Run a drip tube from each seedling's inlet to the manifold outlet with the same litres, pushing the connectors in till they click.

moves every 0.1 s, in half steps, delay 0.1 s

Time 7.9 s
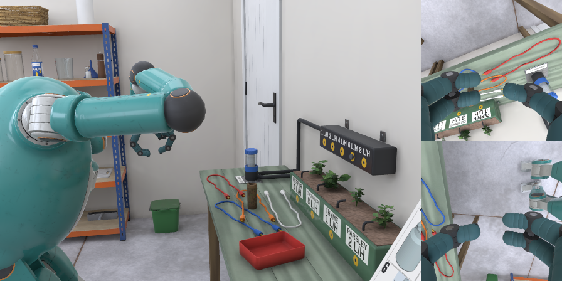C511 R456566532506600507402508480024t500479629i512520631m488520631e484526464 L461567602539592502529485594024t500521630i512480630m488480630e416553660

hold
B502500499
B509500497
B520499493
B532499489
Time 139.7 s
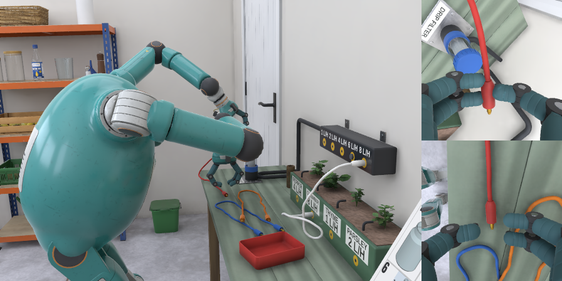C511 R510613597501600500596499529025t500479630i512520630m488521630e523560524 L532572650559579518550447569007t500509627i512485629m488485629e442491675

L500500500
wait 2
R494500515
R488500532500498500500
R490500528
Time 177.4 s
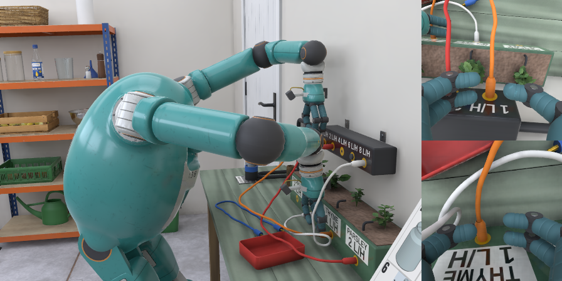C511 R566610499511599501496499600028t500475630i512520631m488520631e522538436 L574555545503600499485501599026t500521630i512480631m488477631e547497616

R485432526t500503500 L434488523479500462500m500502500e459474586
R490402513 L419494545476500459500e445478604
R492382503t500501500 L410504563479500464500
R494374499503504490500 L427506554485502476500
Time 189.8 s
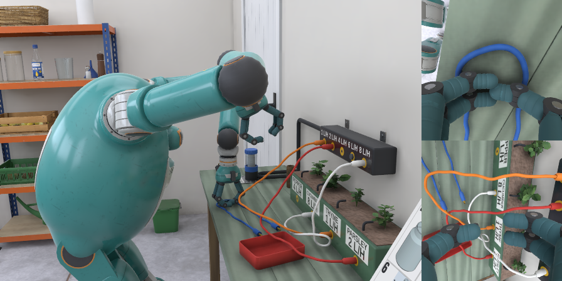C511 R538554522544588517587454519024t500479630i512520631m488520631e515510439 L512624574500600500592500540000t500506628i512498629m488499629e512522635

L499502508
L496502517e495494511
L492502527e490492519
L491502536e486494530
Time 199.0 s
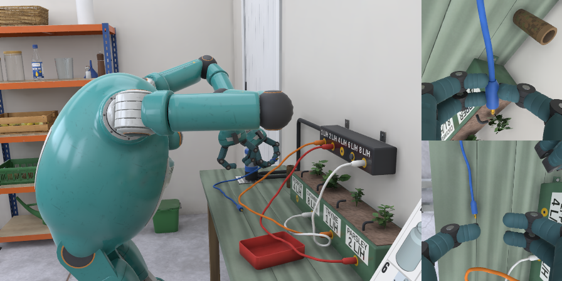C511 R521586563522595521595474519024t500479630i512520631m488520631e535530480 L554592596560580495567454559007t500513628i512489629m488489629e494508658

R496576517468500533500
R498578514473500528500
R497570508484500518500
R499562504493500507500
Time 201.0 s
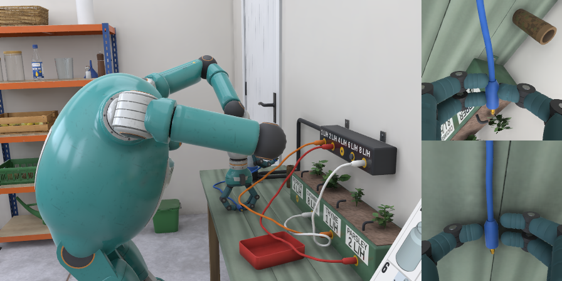C511 R520623563501600500597499525017t500483629i512516630m488517630e533551491 L554592595560580495567454558007t500513628i512489629m488489629e494508658

Ri500495500m500495500
Rt500502501
Rt500498501i500496501m500501501
Rt500501500i500499500m500499500
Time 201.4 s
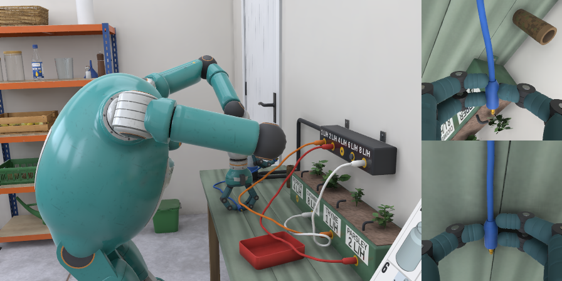C511 R520623563500600500597499525011t500484629i512512630m488513630e533551491 L554592595560580495567454558007t500513628i512489629m488489629e494508658

Rt500507496i500495497m500494497
R497508496t500512493i500491495m500490495
Rt500513492i500490495m500490495
R500504498t500513493i500490495m500489495
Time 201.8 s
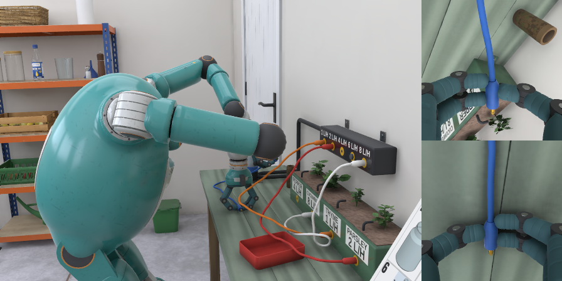C511 R520623563501600500597499525008t500486627i512510629m488511629e533551491 L554592595560580495567454558007t500513628i512489629m488489629e494508658

R500494498i500490495
R500478498
R500452500t500513493i500489495m500489495
R500432500502498498500e509456495
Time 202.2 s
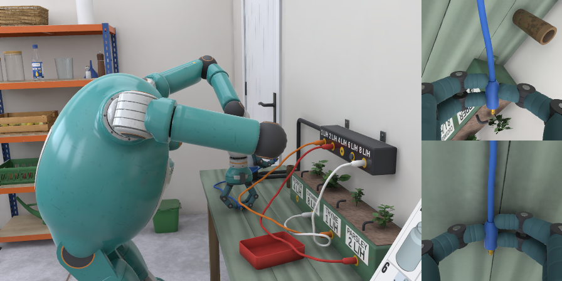C511 R520620562500600500597500525007t500486628i512510629m488511629e533550491 L554592595560580495567454558007t500513628i512489629m488489629e494508658

R500418498511492490500e509446479
R501412496522486481500
R503404492532480467500
R505396489537474457500
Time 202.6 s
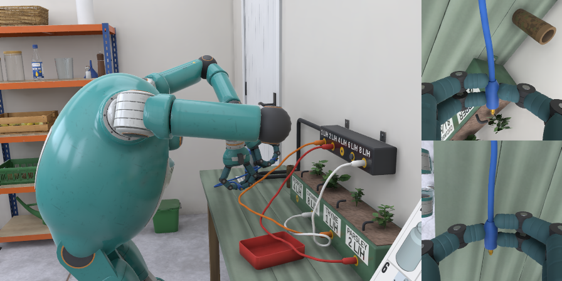C511 R520602562511599512594486532007t500486628i512510629m488511629e535540486 L554592596560580495567454558007t500513628i512489629m488489629e494508658

R505386489530468456500
R507380489516462457500e492420455 L500500498500498500500
R512378486499458464500e487404463 L494500489498496502500
R519380477486456470500 L489498475493492507500
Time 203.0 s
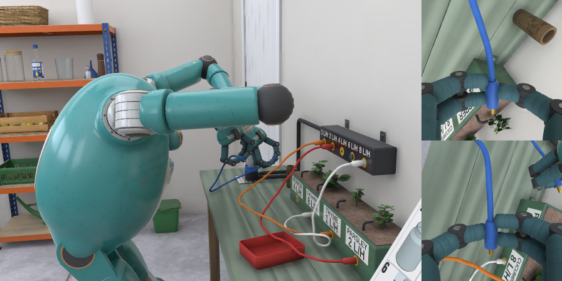C511 R522576560535587535572451549007t500486628i512510629m488511629e534526473 L554592595559580495566454559007t500513628i512489629m488489629e494508658

R533392457478456471500 L479498452486478516500
R546408435472454469500 L473500435477464525500
R559436415468454470500 L474506427472454530500
R566462404466456470500 L483514432472446532500
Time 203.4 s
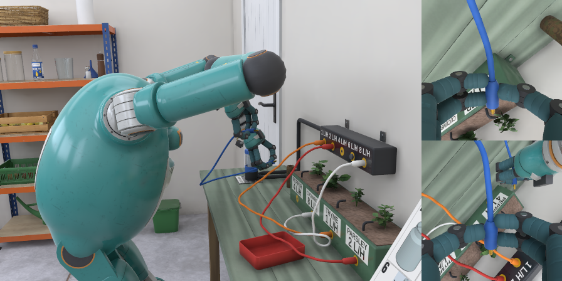C511 R530554549543584533539449577007t500486628i512510629m488511629e527508461 L549592584549587495558472577007t500513628i512489629m488489629e499508652

R571484398460460473500 L492524439476444531500
R573496397455462480500 L501528445480448531500
R574506405452464504500e466496456 L507530459488458530500e530524454
R572512418453468528500 L512532468494464529500e528524452
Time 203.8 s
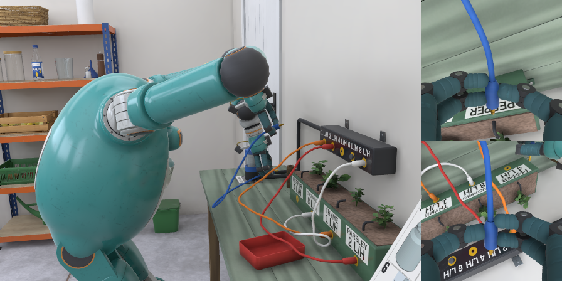C511 R545551526548585521507473596007t500486628i512510629m488511629e516506442 L547598571530595495526497597007t500513628i512489629m488489629e508513641

R564520439463474541500 L518542471498464533500e529538446
R555528456474480544500 L523552473501464536500e530550437
R545530474483484537500 L523552479502474528500e523546444
R539532487488488528500 L520548487502486514500
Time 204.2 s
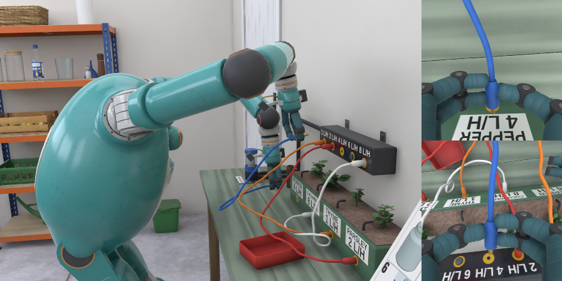C511 R558556514518598505493496600007t500486628i512510629m488511629e517507443 L551607565507600499499501600007t500513628i512489629m488489629e514521629

R543532492491492521500 L520542495501494504500
R550534495494492517500 L518540500
R552530499 L516530502
R547522502 L510520503
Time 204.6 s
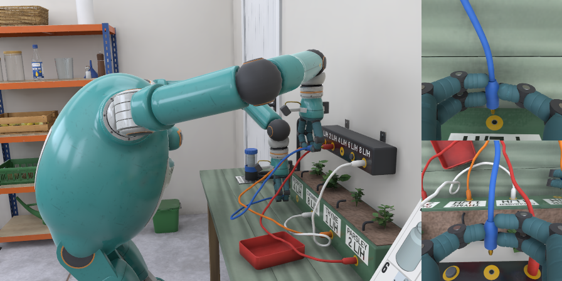C511 R567563512502600501487500599007t500486628i512510629m488511629e523512450 L555616564503600500495500600007t500513628i512489629m488489629e516529623

R533514504
R521508503 L500502500
R510502501
R504500499
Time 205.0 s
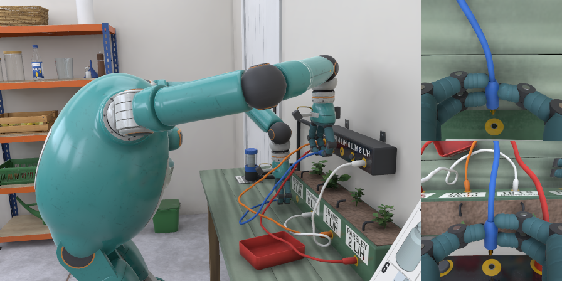C511 R574566512502600500487500599007t500486628i512510629m488511629e526514455 L556618564503600500495500600007t500513628i512489629m488489629e516531622

hold
hold
hold
R504498501498498502500 L504500501
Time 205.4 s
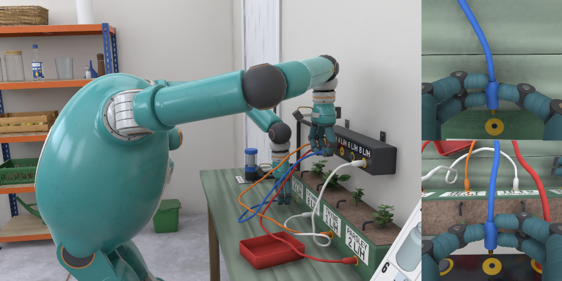C511 R574566512502600500487500599007t500486628i512510629m488511629e526514455 L556618564503600500495500600007t500513628i512489629m488489629e516531622

R510498501499498504500 L508500503
R517498504499498506500 L515500504500500502500
R521498503 L521498505
R521498503500498502500 L521498503
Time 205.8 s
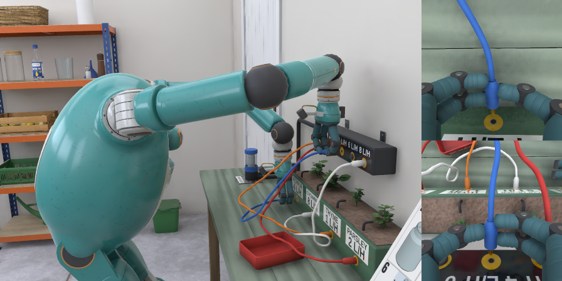C511 R577565513499600500485500599007t500486628i512510629m488511629e527514458 L558618565503600500495500600007t500513628i512489629m488489629e517531622

R518500502500500502500 L516500502500502500500
R512500500 L514502502
R506500501 L512500502
L508500501
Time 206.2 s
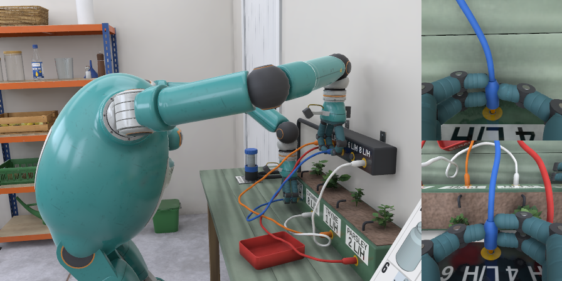C511 R579565513498600500485500599007t500486629i512510630m488511629e529515461 L561618565502600500496500600007t500513628i512489629m488489629e517533620

Rt500514491i500488494m500488494 L508500501
L508500501
hold
hold
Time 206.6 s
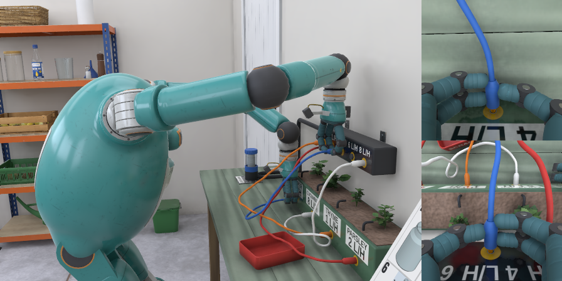C511 R579565513498600500485500599007t500486629i512510630m488511629e529515461 L562618565502600500496500600007t500513628i512489629m488489629e517533620

hold
hold
R508500501t500520486i500483490m500483490 L508500503t500480487i500516491m500516491
R512502500t500522484i500481489m500482489 L513500504t500479484i500518489m500518489
R516502500m500481489 L517500506t500478484
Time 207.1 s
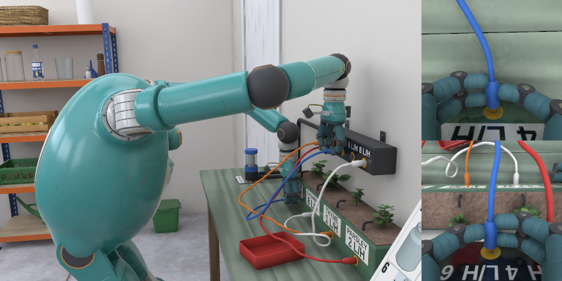C511 R580565513498600500485500599007t500486628i512510630m488510629e529515461 L562618565502600500496500600007t500513628i512489629m488489629e517533620

R522502501i500481488 L521500505i500519489m500519489
R526502501t500522483 L525500507
R528502500m500481488 L529500508
R530504500 L534502510
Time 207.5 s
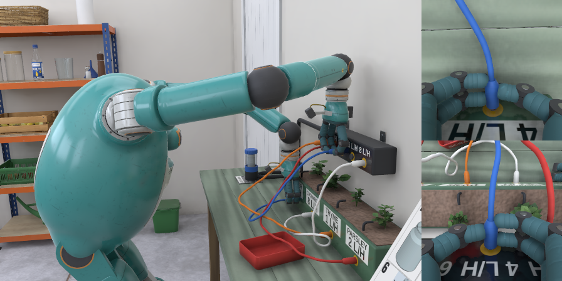C511 R581565513497600500485500599006t500487629i512510630m488510630e530516463 L563618566502600500496500600006t500513628i512489629m488489629e517534619

R528504500 L538502511
L538500513
L532502512
R518502500
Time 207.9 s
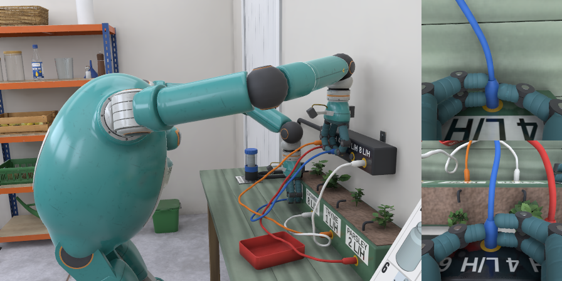C511 R582565513498600500484500599006t500487629i512510630m488510630e530516464 L564618566502600500497500600006t500513628i512489630m488489629e517535618

R510502501
R502500500e495490493 L530502510
R498500500 L523502509
L515500506
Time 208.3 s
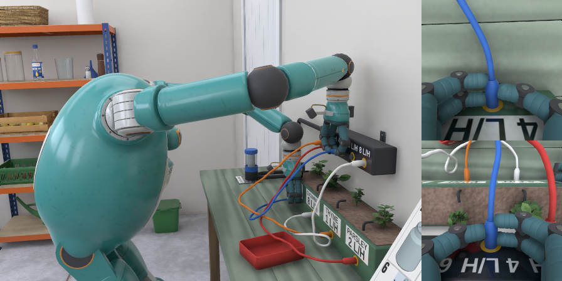C511 R582565513499600500485500599006t500487629i512510630m488510630e530515463 L564618566502600500497500600006t500513628i512489629m488489629e517535618

R502500502 L506500503e502490498
R504500501 L502500502
L500500500
L504500499
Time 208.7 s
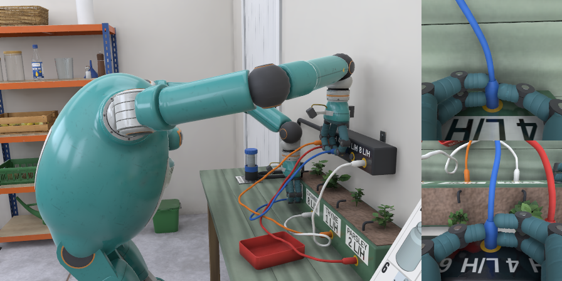C511 R582565513498600500485500599006t500487629i512510630m488510630e530515463 L564618566503600500496500600006t500513628i512489629m488489629e517533619

L506500501t500479485i500518490m500518490
Lt500482488i500515492m500516492
R502500500500500500500 Lt500481487i500516491m500517491
Lt500479484i500518489m500519489
Lt500478483i500519488m500519488
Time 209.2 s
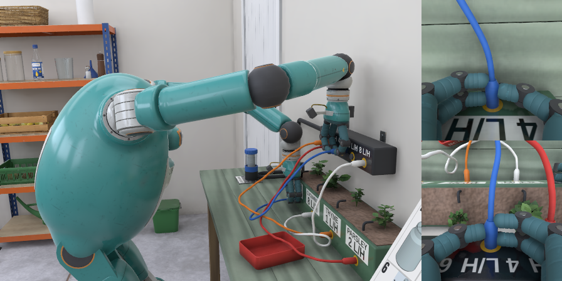C511 R582565513498600500485500599006t500487629i512510630m488510630e530515463 L564618566503600500496500600007t500513629i512489630m488489630e517533619

hold
R500500500t500516489i500487492m500487492 L502500502t500484488i500513492m500513492
R498500500t500503497i500500498m500499498 L500500500t500497497i500500498m500501498
Rt500493500i500509500m500508500 Lt500507501i500492501m500492501
Rt500492501i500510501m500510501 Lt500508501i500490501m500491501
R498500500t500492501i500510501m500510501 Lt500508501i500490501m500491501
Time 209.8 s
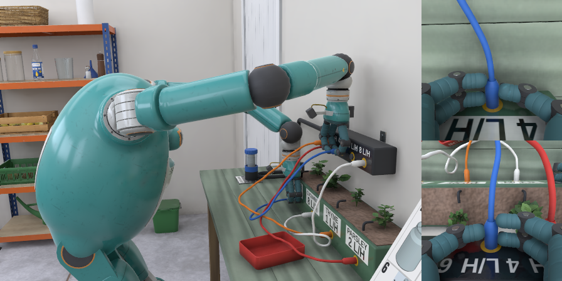C511 R582565513498600500485500599014t500483629i512514630m488514630e529515463 L564618566503600500496500600014t500516629i512486630m488485630e517533619

R498500500t500496501i500505501m500505501 L498498500i500495501m500495501
R496492499t500499500i500501500m500501500 L496490501t500501500i500499500m500499500
R494478499t500501500 L492474499
R486460498 L484452498i500501500
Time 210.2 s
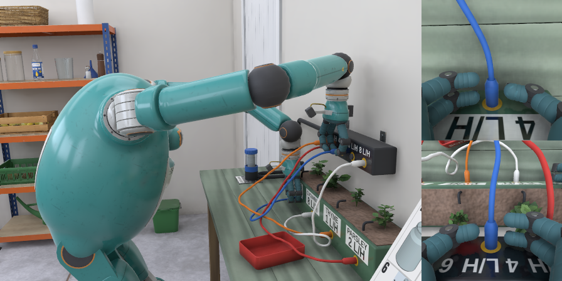C511 R581564513498600500485500599026t500478630i512521631m488521631e529514462 L564616566503600500496500600026t500522629i512479631m488479631e517532619

R475448497 L473436498t500503500i500497500m500496500
R465454497501500496500 L467438496499500494500t500511501i500489500m500489500
R461468493501500490500 L464448501498500484500t500511501e487448536
R457478484503500475500 L465454511495498474500e479444551
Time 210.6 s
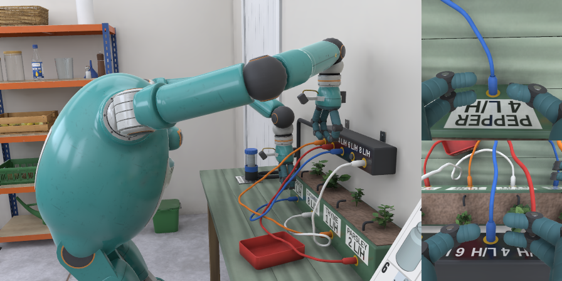C511 R575555513501600500485500599024t500479630i512520631m488521631e527510459 L558604565506600500496501600037t500528630i512474631m488474631e516524624

R456480472503502461500 L471456526491498463500t500503500
R451478448503504449500 L488460560489498449500t500501499
R448474426502504443500e400478386 L504460588488498443500
R450474414501502449500e389486394 L518466607496498458500
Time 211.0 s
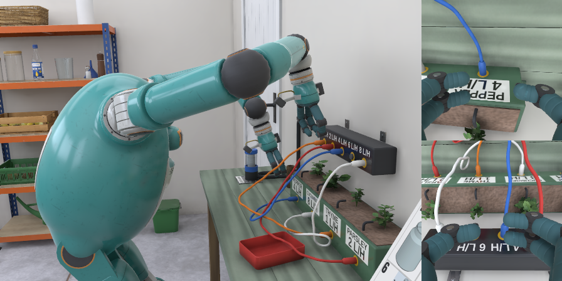C511 R566550504533595501488503599024t500479630i512520631m488521631e516507442 L555594574538592493496509600047t500533630i512468631m488469631e509513640

R458476413499502460500e392494414 L534472615507496479500
R473484431499504474500 L544478617514494498500
R486488457498502486500 L546480615515494510500
R495496480 L540492602512496511500e475486522
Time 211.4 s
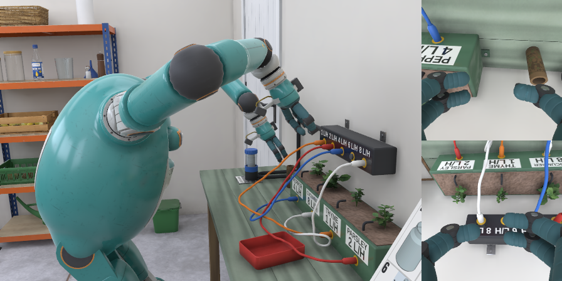C511 R558545487557582500491506599024t500479630i512520631m488521631e494505423 L562588599549587499494504600047t500533629i512468631m488469631e496510657

R499500494500500500500 L531508583e482498517
L522530556502498502500
L512544533
R500500500 L504540514
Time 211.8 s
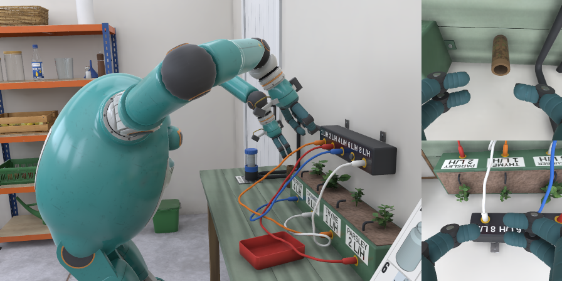C511 R558545486558582500491507599024t500479630i512520631m488521631e490505421 L568592615545589503493500600047t500533629i512468631m488469631e492509661

L501526504
L500512498
hold
hold
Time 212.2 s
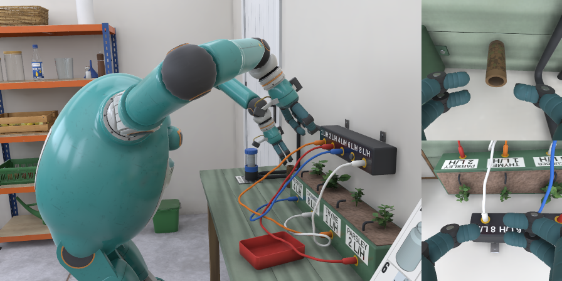C511 R558544486558582499491507599024t500479630i512520631m488521631e490505421 L568596616545589503492500600047t500533629i512468631m488469631e493513662

hold
L504506503
L509512507
L516524512
L520534513
